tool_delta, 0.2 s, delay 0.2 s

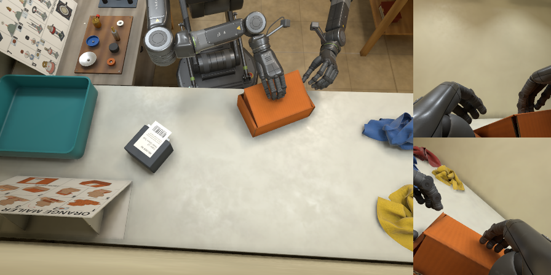R 204 842 528, 20 94 -27, 30 -32 -90, 68, tips 17 6 124, 21 90 126, 4 89 125, -12 90 121, -27 88 109. L 319 839 548, -66 39 -64, -19 74 65, 42, tips 15 -17 124, 20 -74 125, 3 -75 124, -13 -72 121, -27 -69 109. Base. Camera 1709, -4 93 38, 100 4 0

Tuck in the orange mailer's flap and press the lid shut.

R503489501519494502502t499499500i500500500m500500500r500500500l499503499 L469494427500500500495t500497501i501501501m501501501r501499500l500494500 B500500500
